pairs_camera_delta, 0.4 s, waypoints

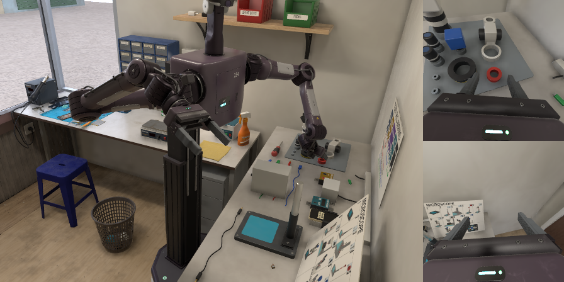R 0 8 803, 65 68 -34, -59 17 -79, 110. L 565 74 1728, 55 34 76, 68 35 -64, 64. Base. Camera 904, 3 -89 -46

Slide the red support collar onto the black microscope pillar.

R: position x=+0 y=-1 z=+0 | L: position x=+23 y=+27 z=+34 | base forward=+0 left=+0 turn_left=+0.0
